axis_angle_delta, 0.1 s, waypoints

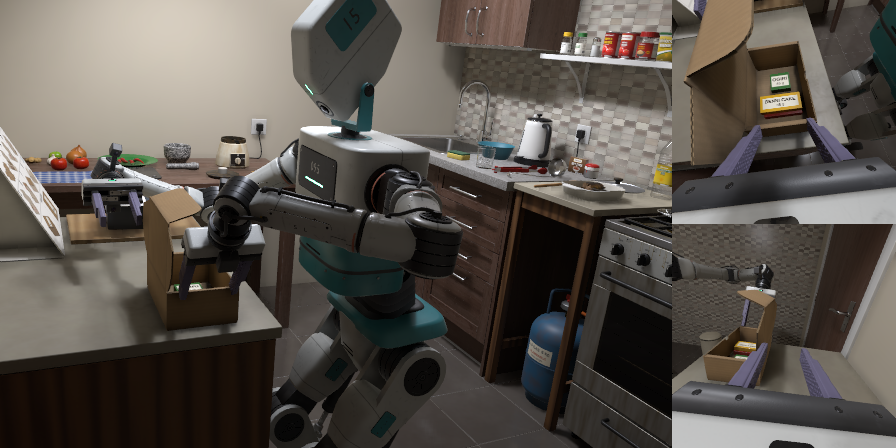R 551 -87 991, -1 98 -17, 100 1 0, 60. L 428 189 932, 1 -59 -81, -100 -2 1, 84. Base. Camera 697 1237 1385, -43 -86 -28, -90 42 9

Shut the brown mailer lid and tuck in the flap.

right position: -4.5 2.1 0.0; rotation: -0.23 -0.68 -0.70 0.6
left position: 0.0 0.0 -0.8; rotation: 0.96 -0.24 -0.13 1.2; gripper: 8.4
base: 0.0 0.0 0.0
